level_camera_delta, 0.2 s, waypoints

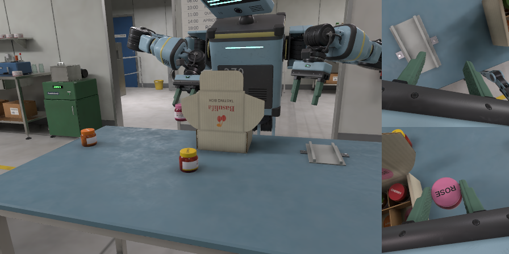R -41 213 1067, -30 71 -64, -91 -1 42, 48. L 366 186 931, -22 96 -17, -60 0 80, 66. Base. Camera 355, -1 28 96, 100 3 0

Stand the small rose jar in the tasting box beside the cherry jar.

R560498505500495500491 L500500500500500500500 B500500500
